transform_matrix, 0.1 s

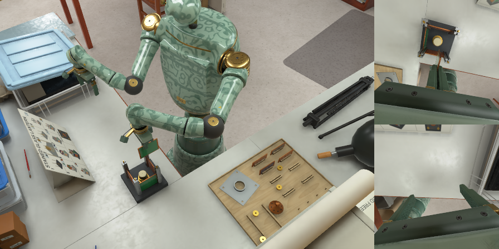R 408 -398 1041, 0 0 -100, 0 -100 0, 110. L 489 87 1046, -1 1 -100, -27 -96 0, 2. Base. Camera 958 755 2142, -48 -42 -77, -64 77 -2
right matrix: 1.000 0.000 0.000 0.408 0.000 -1.000 -0.001 -0.398 0.000 0.001 -1.000 1.041; gripper: 0.110
left matrix: 0.962 -0.272 -0.013 0.489 -0.272 -0.962 0.007 0.087 -0.015 -0.003 -1.000 1.046; gripper: 0.002
base: 0.000 0.000 0.000

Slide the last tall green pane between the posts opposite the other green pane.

right matrix: 1.000 0.000 0.000 0.408 0.000 -1.000 0.000 -0.398 0.000 0.000 -1.000 1.041
left matrix: 0.962 -0.274 -0.002 0.523 -0.274 -0.962 0.001 0.043 -0.002 -0.001 -1.000 1.052; gripper: 0.000
